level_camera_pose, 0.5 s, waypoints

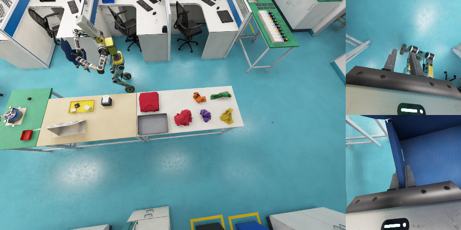R -1370 1516 1377, -48 86 -15, -29 0 96, 9. L -1178 1478 1214, 0 100 0, -48 0 88, 32. Base. Camera 1682, 3 94 34, 100 -4 0
R158879594452586485471500596009 L206870554500600500452500588032 B500500500

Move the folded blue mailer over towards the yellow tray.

R158879594452586486471500596007 B544501525
